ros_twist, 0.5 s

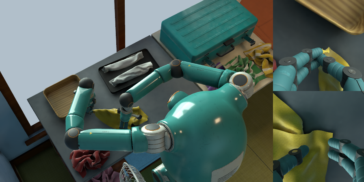R 295 214 825, -4 4 -100, -66 75 6, 32, tips 0 -25 145, 12 25 147, -12 24 146. L 447 346 875, -1 3 -100, 49 -87 -3, 0, tips 0 5 146, 12 -1 146, -12 -3 148. Base. Camera -393 620 2466, 43 -29 -85, -53 -85 2

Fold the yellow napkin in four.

right_twist: {linear: {x: -0.007, y: 0.007, z: -0.037}, angular: {x: -0.02, y: -0.03, z: -0.28}}
right_gripper: {position: 0.021}
right_thumb: {thumb_x: 0.000, thumb_y: 0.010, thumb_z: -0.003}
right_index: {index_x: 0.000, index_y: -0.010, index_z: -0.003}
right_middle: {middle_x: 0.000, middle_y: -0.007, middle_z: -0.002}
left_twist: {linear: {x: 0.000, y: 0.000, z: 0.000}, angular: {x: 0.00, y: 0.00, z: 0.00}}
left_gripper: {position: 0.000}
left_thumb: {thumb_x: 0.000, thumb_y: 0.000, thumb_z: 0.000}
left_index: {index_x: 0.000, index_y: 0.000, index_z: 0.000}
left_middle: {middle_x: 0.000, middle_y: 0.000, middle_z: 0.000}
cmd_vel: {linear: {x: 0.000, y: 0.000}, angular: {z: 0.000}}
